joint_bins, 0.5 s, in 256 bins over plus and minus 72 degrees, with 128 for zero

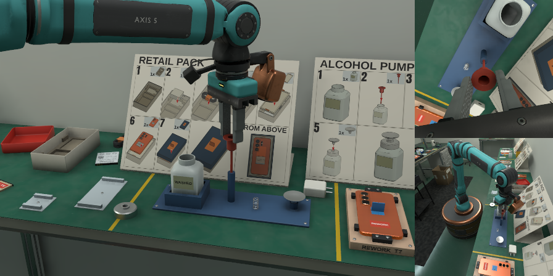R joints 6 9 88 0 82 2, 754 -67 164, 1 0 -100, 13 99 0, 34. Camera 165 -717 518, 58 72 -38, 77 -63 -1

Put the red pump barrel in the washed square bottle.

124 124 120 128 141 117 68
